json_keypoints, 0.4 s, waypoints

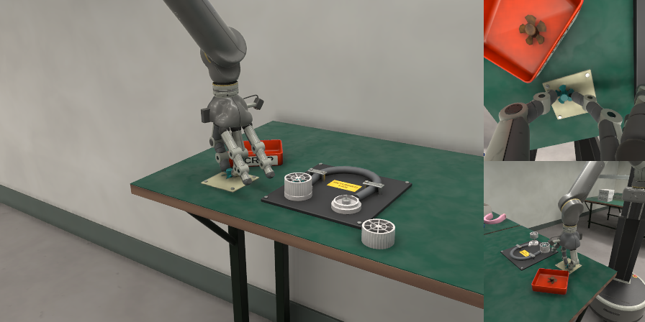R 653 -269 32, 0 0 -100, -63 -78 0, 26, tips 0 -26 176, 30 125 157, 0 23 178, -30 124 157. Camera -487 -722 508, 88 32 -36, 33 -94 -5
{"arm": {"points": [653.3, -269.2, 151.5, 667.2, -251.4, 31.5, 638.6, -287.0, 31.6], "thumb": [0.0, -25.7, 176.0], "index": [30.3, 124.6, 156.9], "middle": [0.0, 23.3, 178.0], "ring": [-30.3, 124.2, 157.2]}}

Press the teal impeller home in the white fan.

{"arm": {"points": [653.2, -269.0, 152.2, 664.1, -255.2, 32.2, 641.7, -283.0, 32.2], "thumb": [0.0, -20.7, 176.0], "index": [30.3, 124.8, 156.5], "middle": [0.0, 18.8, 178.0], "ring": [-30.3, 123.7, 157.2]}}
